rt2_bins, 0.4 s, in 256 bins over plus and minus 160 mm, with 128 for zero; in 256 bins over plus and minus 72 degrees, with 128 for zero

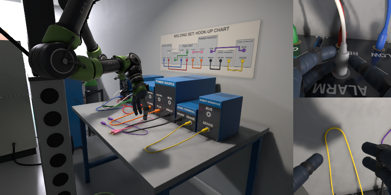R 227 -237 978, 12 2 -99, 14 99 4, 54, tips 0 -35 146, 12 35 147, -12 36 147. L 549 576 944, 13 1 -99, 0 100 1, 16, tips 0 17 145, 12 -17 146, -12 -16 146. Base. Camera -178 -874 1230, 55 81 -22, 83 -56 0

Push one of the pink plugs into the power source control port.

0 125 165 113 149 120 75 185 128 131 128 128 126 128 128 125 128 96 119 154 128 128 128 117 128 150 128 128 106 128 128 106 128 128 128 128
